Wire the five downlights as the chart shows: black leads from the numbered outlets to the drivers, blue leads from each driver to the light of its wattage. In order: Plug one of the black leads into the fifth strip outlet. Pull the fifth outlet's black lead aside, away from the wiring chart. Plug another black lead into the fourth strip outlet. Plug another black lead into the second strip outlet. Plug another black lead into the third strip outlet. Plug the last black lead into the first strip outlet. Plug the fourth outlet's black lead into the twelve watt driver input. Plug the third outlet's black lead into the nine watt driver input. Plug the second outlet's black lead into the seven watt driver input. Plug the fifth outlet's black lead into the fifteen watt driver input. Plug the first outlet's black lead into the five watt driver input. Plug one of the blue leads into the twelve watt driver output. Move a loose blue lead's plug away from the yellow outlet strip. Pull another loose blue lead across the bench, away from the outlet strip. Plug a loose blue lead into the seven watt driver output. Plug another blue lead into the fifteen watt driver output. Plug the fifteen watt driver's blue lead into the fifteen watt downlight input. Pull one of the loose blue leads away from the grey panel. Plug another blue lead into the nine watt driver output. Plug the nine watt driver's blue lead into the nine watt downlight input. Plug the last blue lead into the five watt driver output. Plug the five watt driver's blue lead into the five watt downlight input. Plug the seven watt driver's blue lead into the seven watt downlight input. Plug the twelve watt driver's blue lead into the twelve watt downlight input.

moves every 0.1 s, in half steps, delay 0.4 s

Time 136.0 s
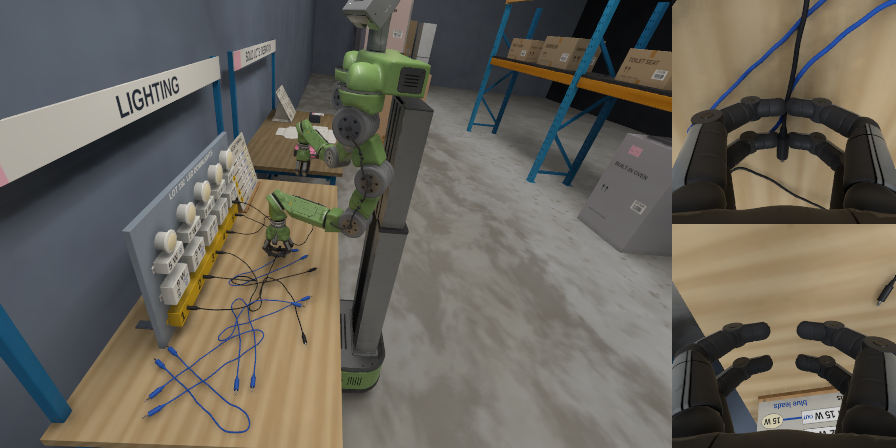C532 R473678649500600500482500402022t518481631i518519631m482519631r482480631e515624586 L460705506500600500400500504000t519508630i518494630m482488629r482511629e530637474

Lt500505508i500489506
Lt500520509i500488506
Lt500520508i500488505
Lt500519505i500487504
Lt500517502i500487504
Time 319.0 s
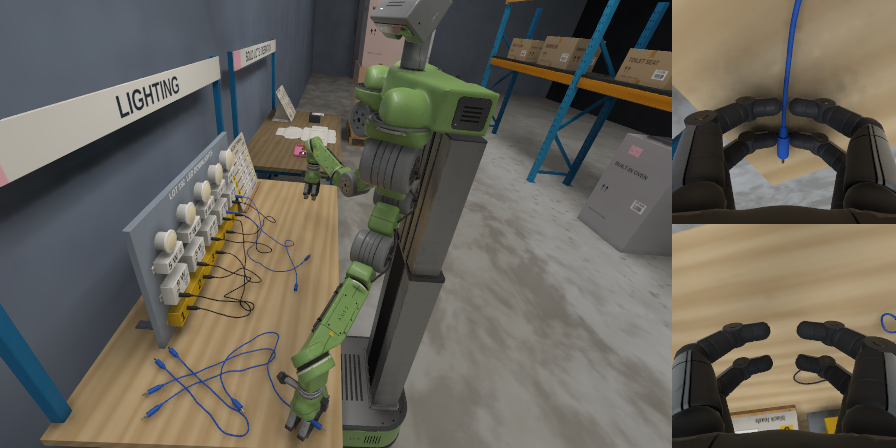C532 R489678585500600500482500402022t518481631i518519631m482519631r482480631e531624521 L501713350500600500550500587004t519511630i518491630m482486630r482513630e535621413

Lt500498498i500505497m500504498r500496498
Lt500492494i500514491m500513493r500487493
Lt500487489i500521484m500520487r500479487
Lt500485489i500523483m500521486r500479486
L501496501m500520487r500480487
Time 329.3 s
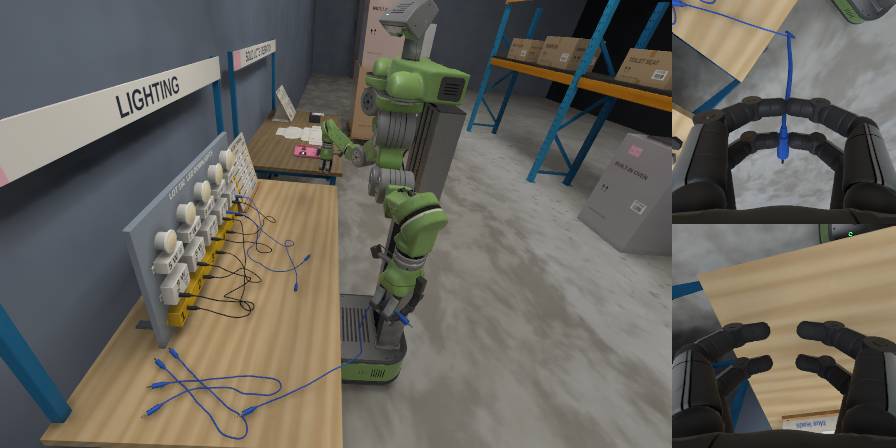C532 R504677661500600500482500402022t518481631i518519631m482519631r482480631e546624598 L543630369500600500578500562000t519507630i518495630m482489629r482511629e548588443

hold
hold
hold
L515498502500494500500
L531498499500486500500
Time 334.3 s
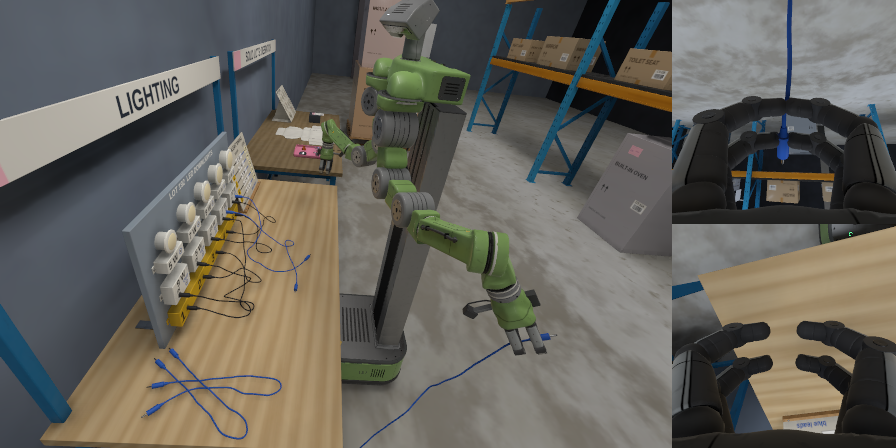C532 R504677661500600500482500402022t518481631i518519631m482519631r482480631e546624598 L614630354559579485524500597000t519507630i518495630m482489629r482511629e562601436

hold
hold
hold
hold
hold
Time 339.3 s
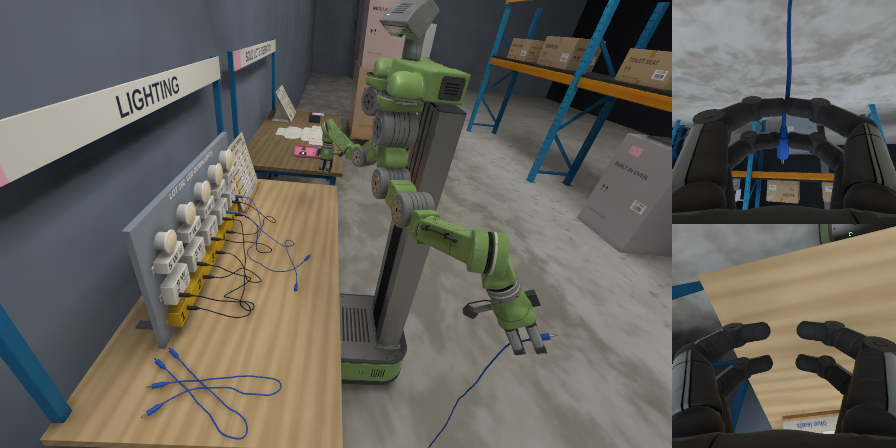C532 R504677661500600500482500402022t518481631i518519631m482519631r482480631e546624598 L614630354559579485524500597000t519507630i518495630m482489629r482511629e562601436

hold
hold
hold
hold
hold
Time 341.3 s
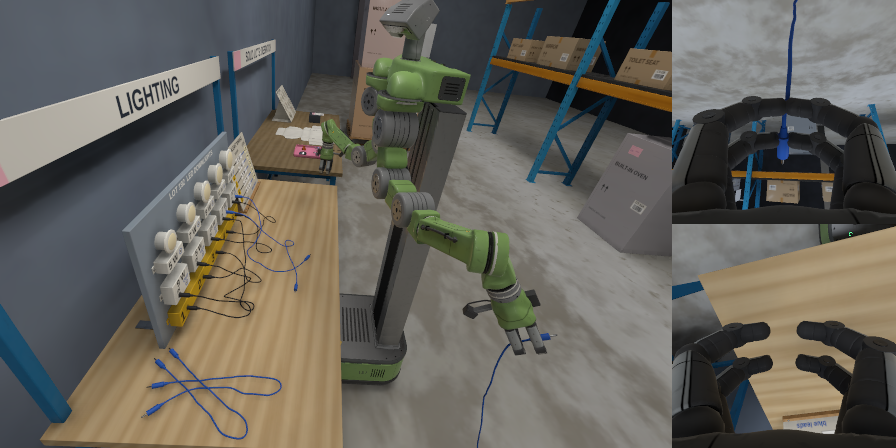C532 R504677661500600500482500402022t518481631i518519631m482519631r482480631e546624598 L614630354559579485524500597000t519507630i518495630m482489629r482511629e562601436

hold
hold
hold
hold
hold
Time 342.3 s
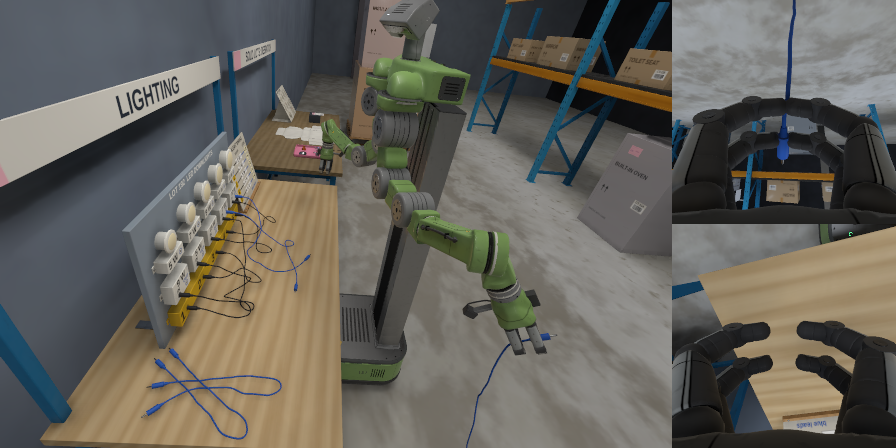C532 R504677661500600500482500402022t518481631i518519631m482519631r482480631e546624598 L614630354559579485524500597000t519507630i518495630m482489629r482511629e562601436

hold
hold
hold
hold
hold
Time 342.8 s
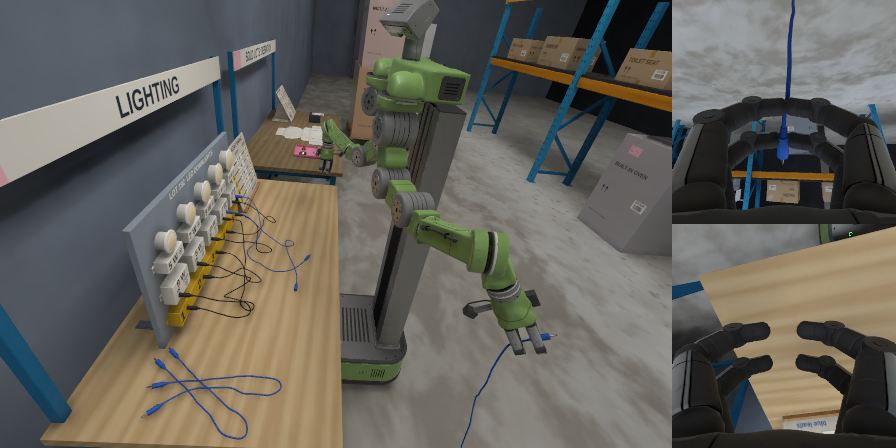C532 R504677661500600500482500402022t518481631i518519631m482519631r482480631e546624598 L614630354559579485524500597000t519507630i518495630m482489629r482511629e562601436

hold
hold
hold
hold
hold
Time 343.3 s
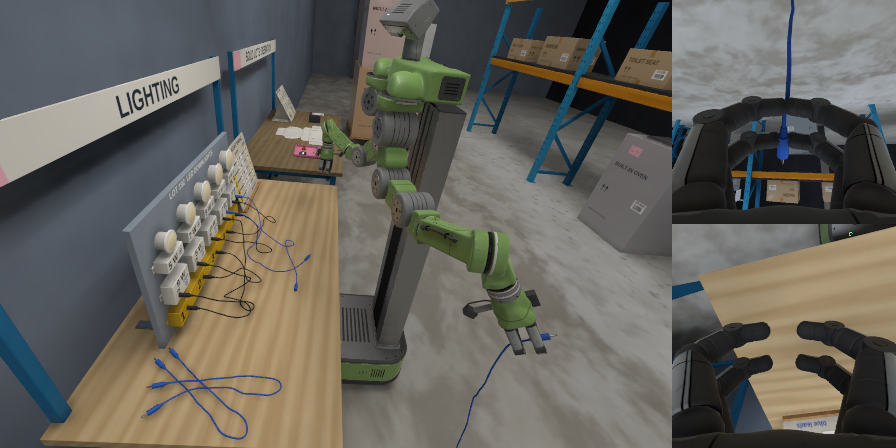C532 R504677661500600500482500402022t518481631i518519631m482519631r482480631e546624598 L614630354559579485524500597000t519507630i518495630m482489629r482511629e562601436

hold
hold
hold
hold
hold
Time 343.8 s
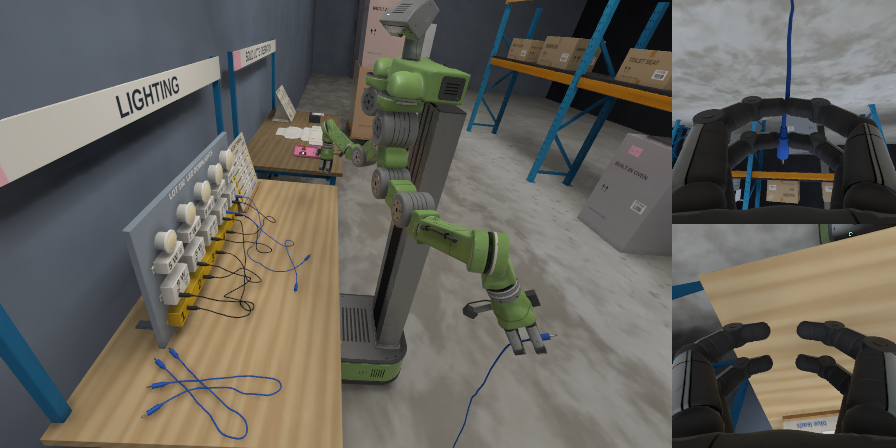C532 R504677661500600500482500402022t518481631i518519631m482519631r482480631e546624598 L614630354559579485524500597000t519507630i518495630m482489629r482511629e562601436

hold
hold
L488498505501502504500
L477496507502504509500
L466494510504508513500
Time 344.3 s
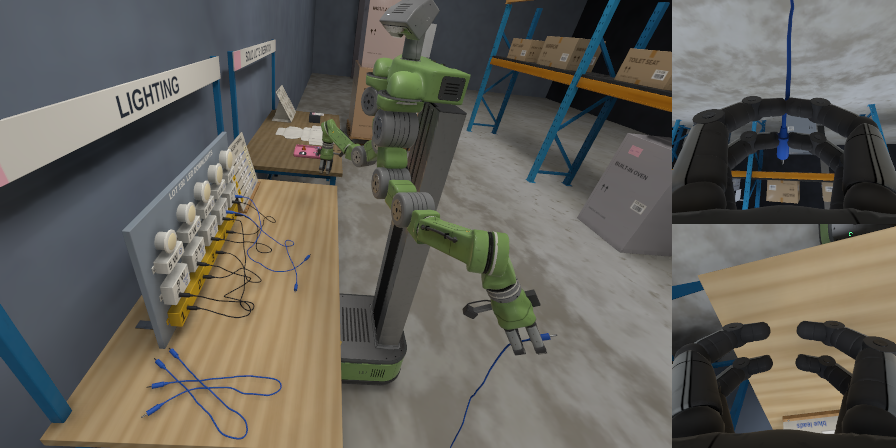C532 R504677661500600500482500402022t518481631i518519631m482519631r482480631e546624598 L614630354559579485524500597000t519507630i518495630m482489629r482511629e562601436

L457492512504510516500
L444492516508512520500
L433492518509514524500
L427492518510514526500
L426492516510516526500
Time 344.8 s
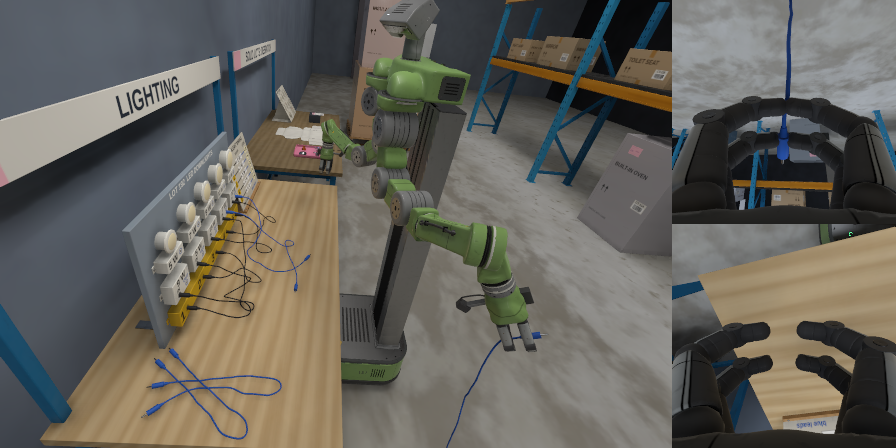C532 R504677661500600500482500402022t518481631i518519631m482519631r482480631e546624598 L606629355551584484530500595000t519507630i518495630m482489629r482511629e561600438

L427490518512518525500
L426492519514520525500
L426492519513522523500
L427492518512524522500
L427494521513526520500
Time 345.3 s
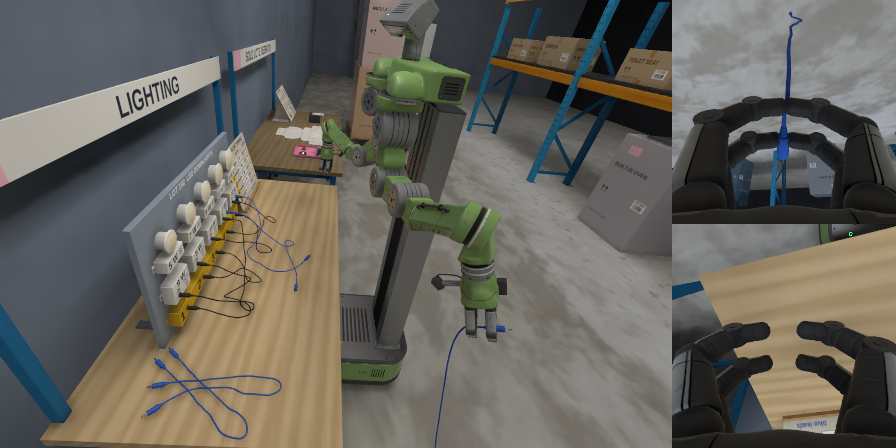C532 R504677661500600500482500402022t518481631i518519631m482519631r482480631e546624598 L588628359532594485542500591000t519507630i518495630m482489629r482511629e559596440

L425494522515530519500
L427494521515532516500e485482498
L426494519513532515500e483490494
L433496518512532513500e483488494
L441498516512530510500e485488492
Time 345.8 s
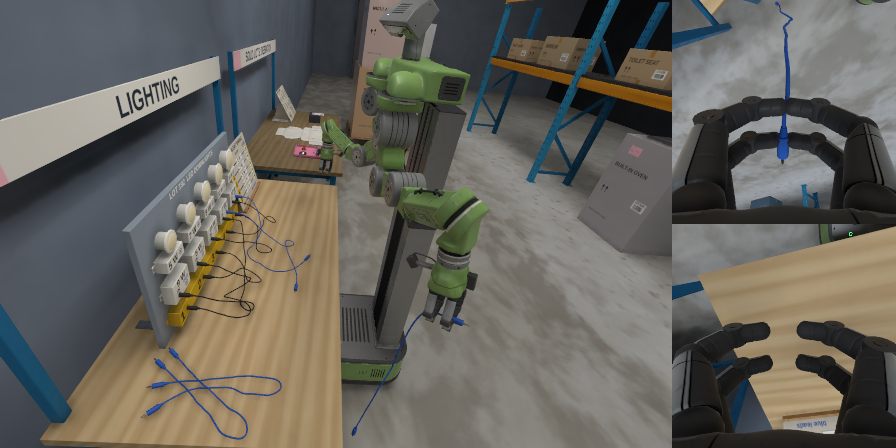C532 R504677661500600500482500402022t518481631i518519631m482519631r482480631e546624598 L567626364511599492562500579000t519507630i518495630m482489629r482511629e555589442

L453496513511524509500e486492491
L464498511508518506500
L476496509506514503500
L484496506504508504500
L493498504503504503500
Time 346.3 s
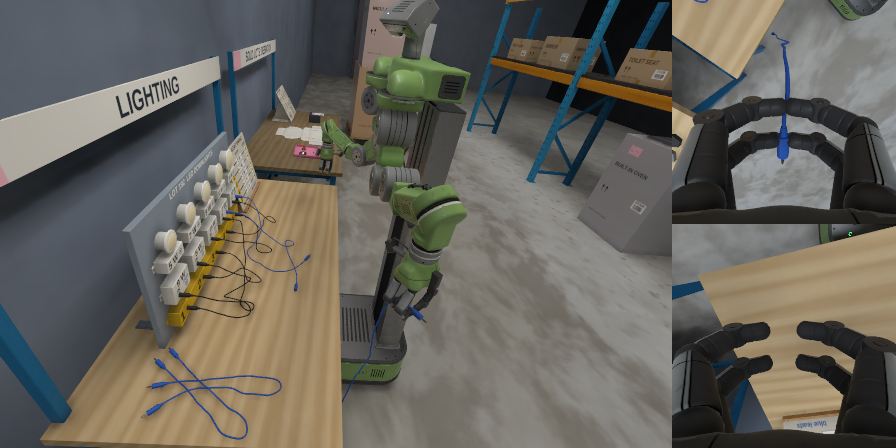C532 R504677661500600500482500402022t518481631i518519631m482519631r482480631e546624598 L548626369499600502582500558000t519507630i518495630m482489629r482511629e551586441

hold
hold
hold
hold
hold
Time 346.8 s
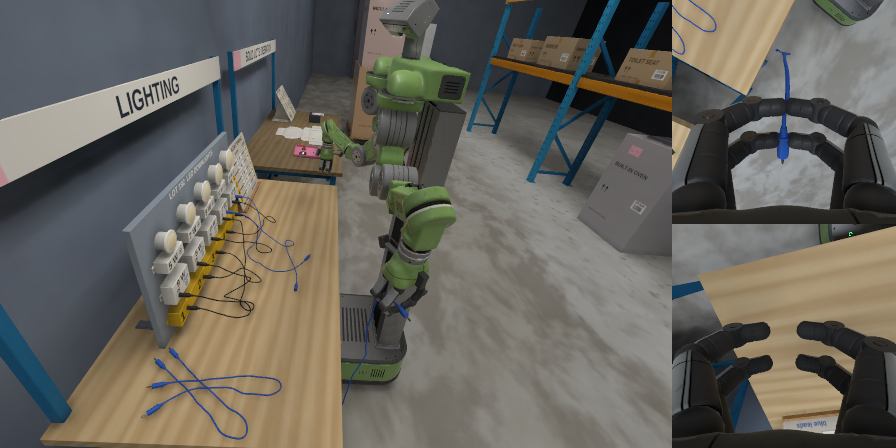C532 R504677661500600500482500402022t518481631i518519631m482519631r482480631e546624598 L543626370496600507587500550000t519507630i518495630m482489629r482511629e549584440

L501496501
hold
hold
hold
hold
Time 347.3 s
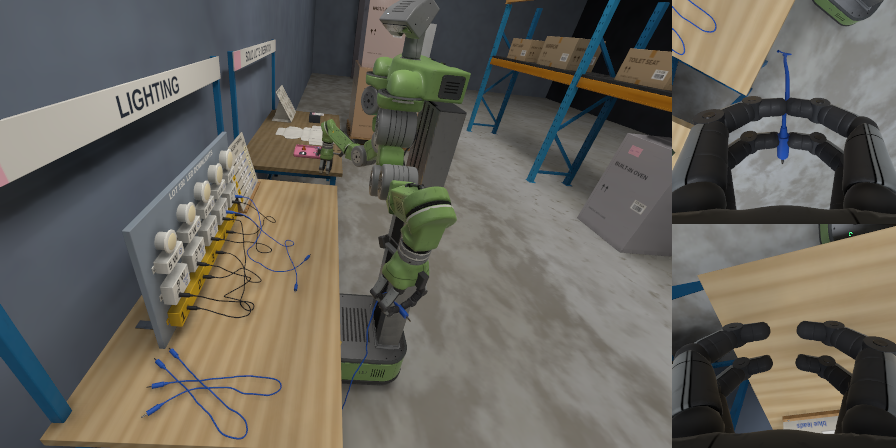C532 R504677661500600500482500402022t518481631i518519631m482519631r482480631e546624598 L543625370496600507587500550000t519507630i518495630m482489629r482511629e549584440

hold
hold
hold
hold
hold
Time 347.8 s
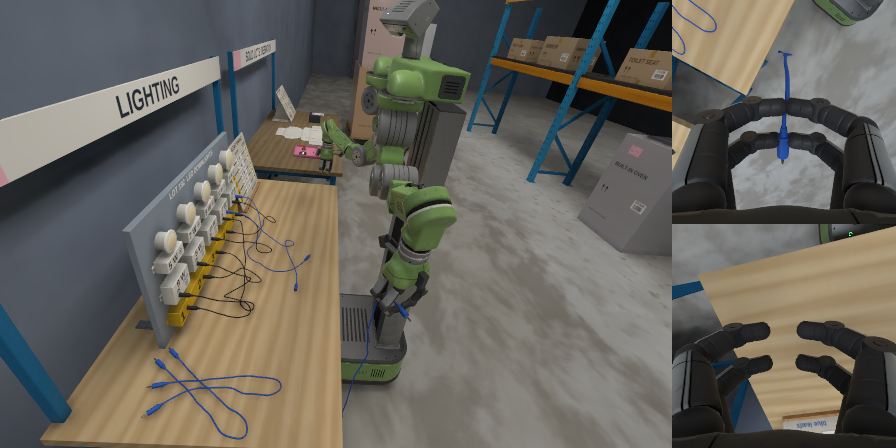C532 R504677661500600500482500402022t518481631i518519631m482519631r482480631e546624598 L543625370496600507587500550000t519507630i518495630m482489629r482511629e549584440

hold
hold
hold
hold
hold
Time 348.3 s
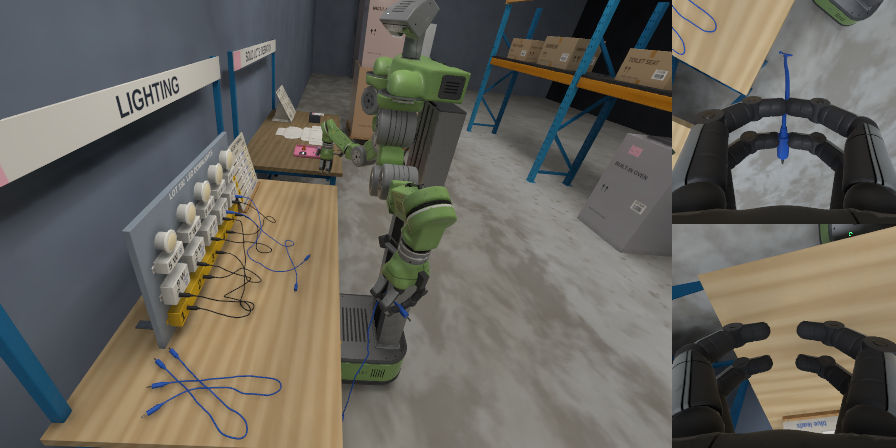C532 R504677661500600500482500402022t518481631i518519631m482519631r482480631e546624598 L543625370496600507587500550000t519507630i518495630m482489629r482511629e549584440

hold
hold
hold
hold
hold
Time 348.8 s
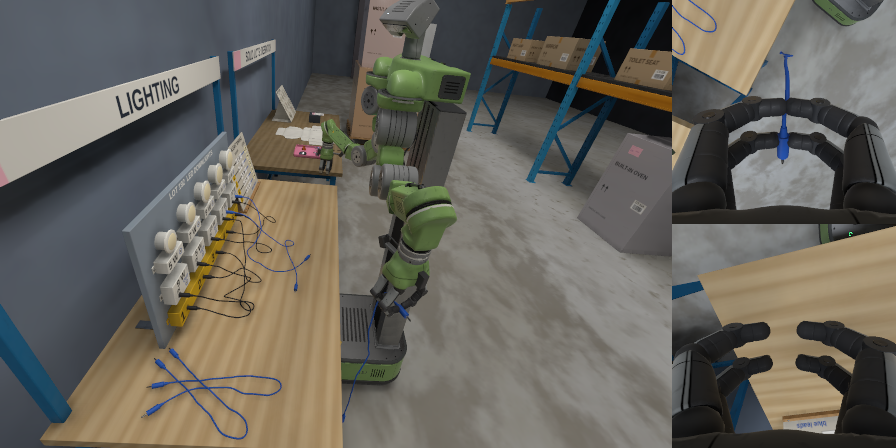C532 R504677661500600500482500402022t518481631i518519631m482519631r482480631e546624598 L543625370496600507587500550000t519507630i518495630m482489629r482511629e549584440

hold
hold
hold
hold
hold
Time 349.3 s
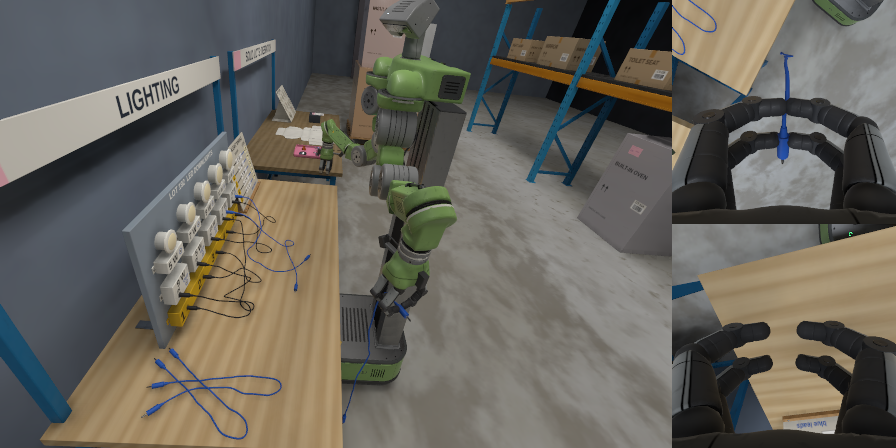C532 R504677661500600500482500402022t518481631i518519631m482519631r482480631e546624598 L543625370496600507587500550000t519507630i518495630m482489629r482511629e549584440

hold
hold
hold
hold
hold
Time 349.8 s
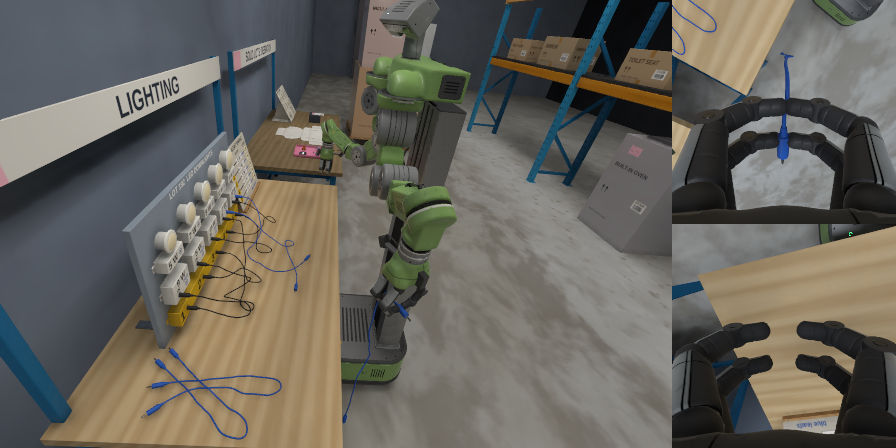C532 R504677661500600500482500402022t518481631i518519631m482519631r482480631e546624598 L543625370496600507587500550000t519507630i518495630m482489629r482511629e549584440

hold
L503488500493502495500
L504476496486506494500
L503464492479510489500
L503452489474512486500
L503440486467514484500
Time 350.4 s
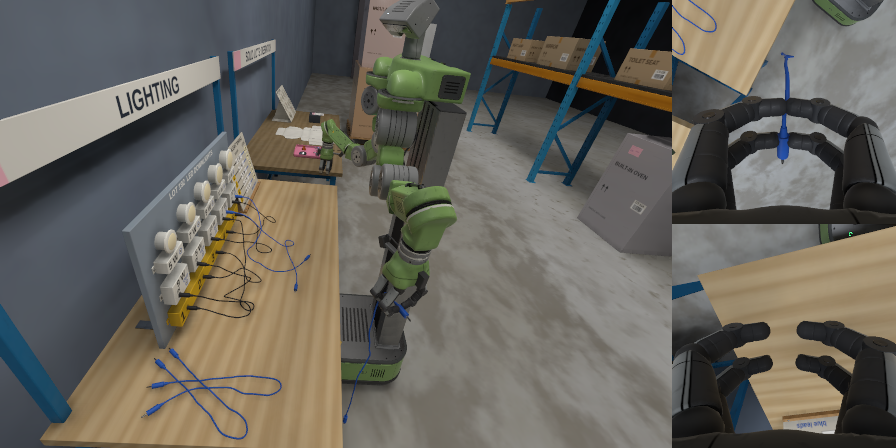C532 R504677661500600500482500402022t518481631i518519631m482519631r482480631e546624598 L543625370496600507587500550000t519507630i518495630m482489629r482511629e549584440

L505434482460518483500
L507432480458518484500
L508432479458516484500
L507430480460518485500
L505430482458518487500
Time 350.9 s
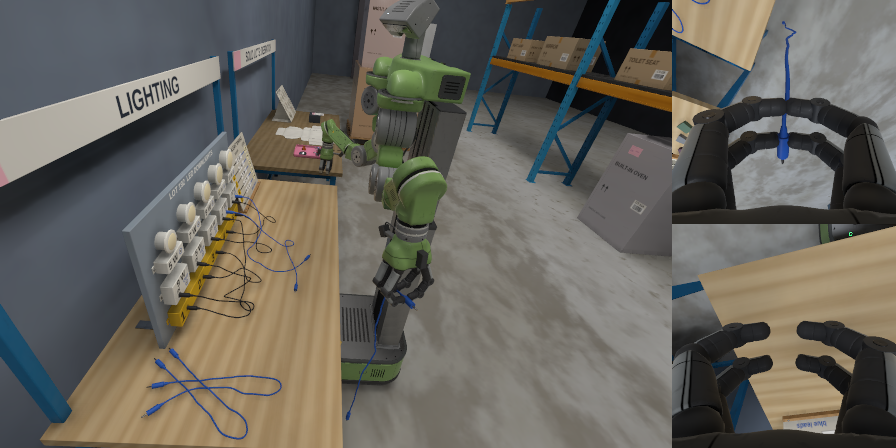C532 R504677661500600500482500402022t518481631i518519631m482519631r482480631e546624598 L544614366506599485591500541000t519507630i518495630m482489629r482511629e547588444

L505426485457516488500
L506426489457516491500
L504424496459516494500
L504424502462516494500i500522484
L502424509462514494500
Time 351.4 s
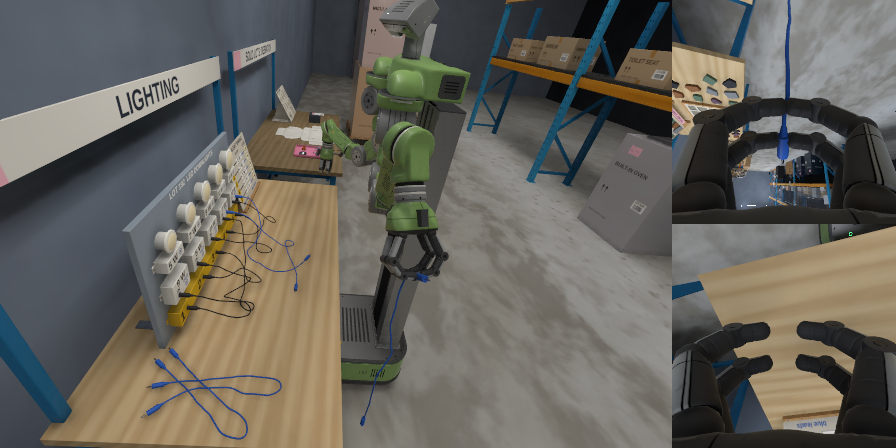C532 R504677661500600500482500402022t518481631i518519631m482519631r482480631e546624598 L546595359514583446597500525000t519507630i518495630m482489629r482511629e545599445

L501426513463514496500
L499426517466512498500
L498428521467512500500
L497428524470512500500
L495430527470512500500
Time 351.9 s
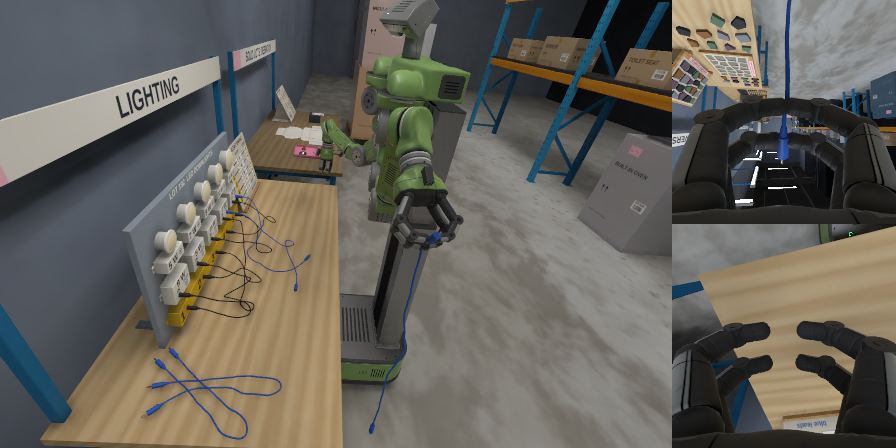C532 R504677661500600500482500402022t518481631i518519631m482519631r482480631e546624598 L546574358508556418599500510000t519507630i518495630m482489629r482511629e546606446

L486434532473514500500t500485489
L474442537476516500500m500521487
L463454542480516502500i500522483
L453468546487518504500r500479487
L445482547493520501500
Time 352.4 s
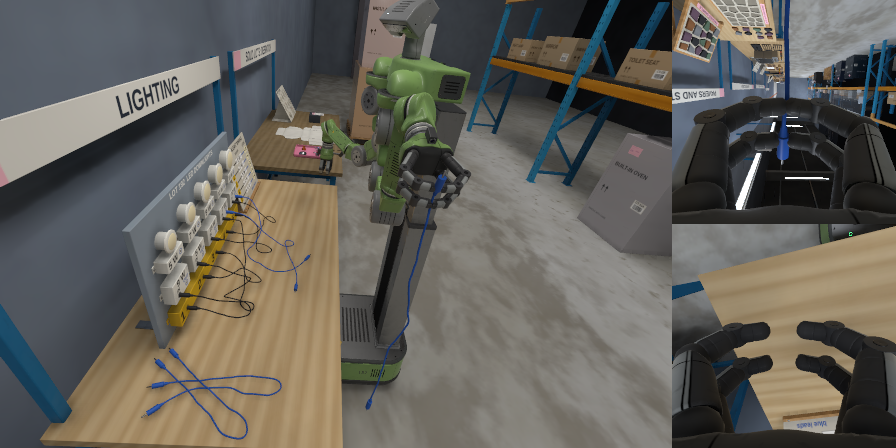C532 R504677661500600500482500402022t518481631i518519631m482519631r482480631e546624598 L545553363499529404600500498000t519507630i518496630m482489629r482511629e548608448

L441492545497518500500
L438496545500518500500
L441500545500518500500
L443500544500518500500
L444500543501518501500
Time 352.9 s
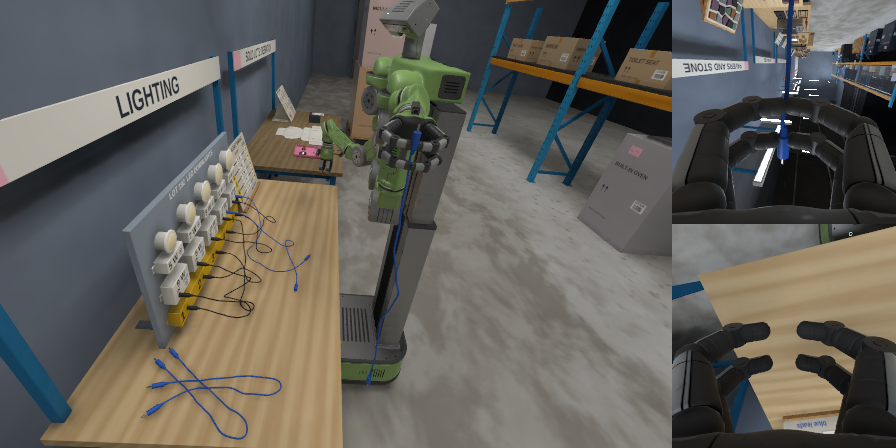C532 R504677661500600500482500402022t518481631i518519631m482519631r482480631e546624598 L533542374483514402598500482000t519507631i518495631m482489629r482511629e546609451

L449500539501516501500e478502509
L455500533500514500500
L461498528500512500500
L466498525500512500500
L474500521500510500500
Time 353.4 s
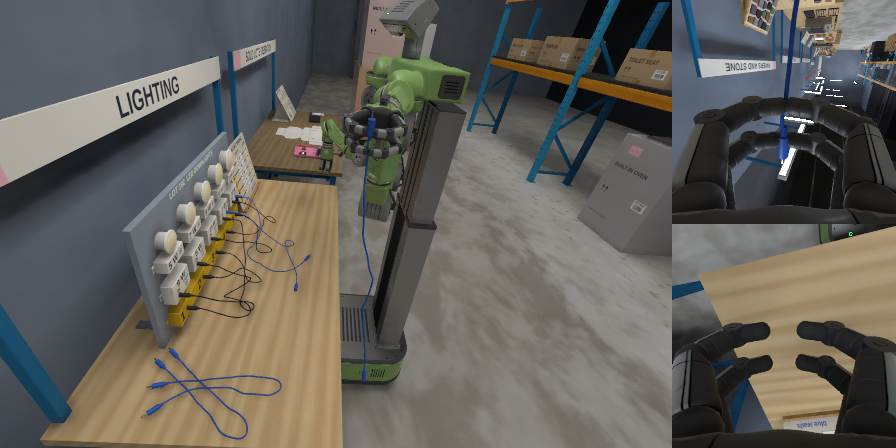C532 R504677662500600500482500402022t518481631i518519631m482519631r482480631e546624598 L516542387467513407594500467000t519508631i518495631m482489629r482511629e540609456

L481500518500506500500i500523482
L487500512500506500500
L491500508
hold
L501498501
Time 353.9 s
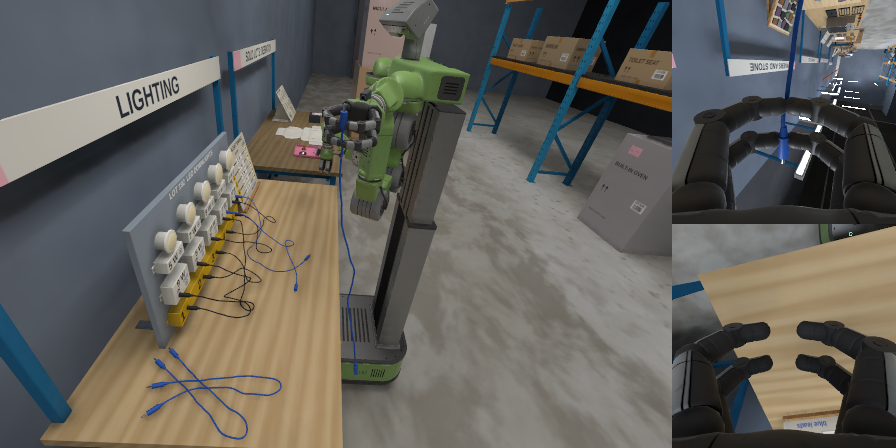C532 R504678662500600500482500402022t518481631i518519631m482519631r482480631e546624598 L504542395457513411590500456000t519508631i518495631m482489629r482511629e535610459

hold
hold
hold
hold
L501500499
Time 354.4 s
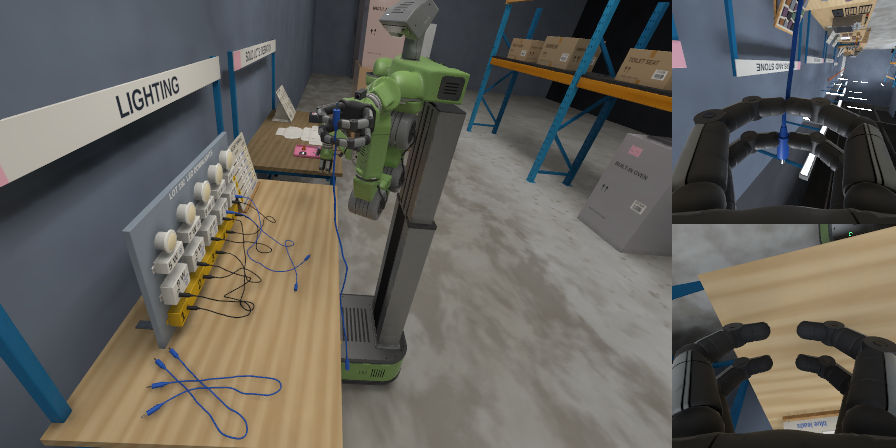C532 R504678662500600500482500402022t518481631i518519631m482519631r482480631e546624598 L502542396455513412589500455000t519508631i518495631m482489629r482511629e535610460

hold
hold
hold
hold
hold
